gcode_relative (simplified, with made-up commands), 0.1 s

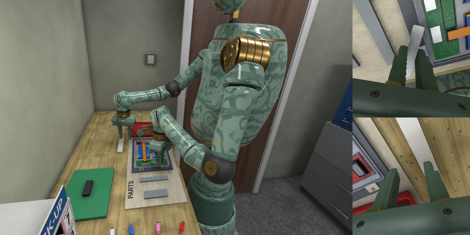R 487 -77 42, -1 0 -100, 100 -1 -1, 36. L 275 142 57, 0 0 -100, -31 -95 0, 13. Base. Camera 215 784 549, 1 -92 -40, -100 -3 6

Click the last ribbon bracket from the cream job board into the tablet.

T1 G91 G1 X6.9 Y-0.9 Z-0.9 A-0.4 B0.0 C3.6 S36.0
T2 G91 G1 X12.1 Y-14.4 Z-0.2 A0.2 B-0.2 C8.1 S8.0
